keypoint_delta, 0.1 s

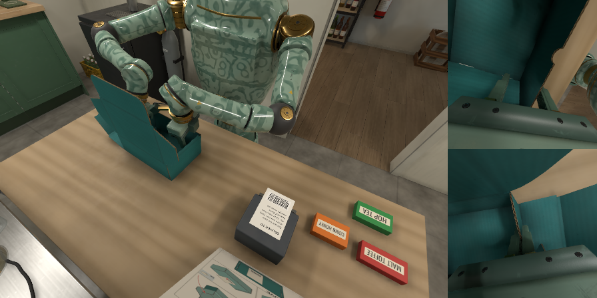R -310 517 537, -21 92 -33, -86 -2 51, 3. L -114 503 497, 0 98 18, 42 -16 89, 53. Base. Camera 550, 2 74 67, 100 -2 0

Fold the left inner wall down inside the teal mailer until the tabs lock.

R499504494496504512504503507 L502501487497485526513501533 B500500500
